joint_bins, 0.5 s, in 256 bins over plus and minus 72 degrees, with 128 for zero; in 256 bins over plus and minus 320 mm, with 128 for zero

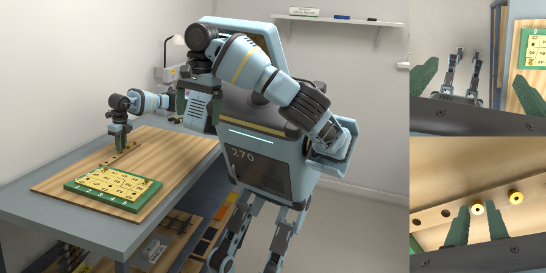R joints -42 58 79 117 -96 99 -104, 230 -602 891, 0 1 -100, -99 -17 0, 25. L joints 151 1 -73 68 -65 115 -102, 431 -35 1225, 1 0 -100, 0 -100 0, 110. Torso joints 378. Base. Camera 1133 492 1513, -76 -54 -37, -60 80 6

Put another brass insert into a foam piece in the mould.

128 128 127 128 128 127 128 33 128 128 128 128 128 128 128 255 128 128 128 128
